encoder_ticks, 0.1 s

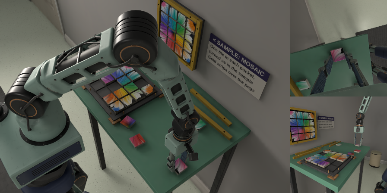R joints 47 48 13 115 -29 20 -101, 373 -251 28, 0 0 -100, -100 0 0, 46. Torso joints 437. Base. Camera -58 -628 1035, 39 53 -75, 80 -60 0
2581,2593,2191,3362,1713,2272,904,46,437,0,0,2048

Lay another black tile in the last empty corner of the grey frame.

2584,2569,2200,3373,1724,2286,910,37,437,0,0,2048
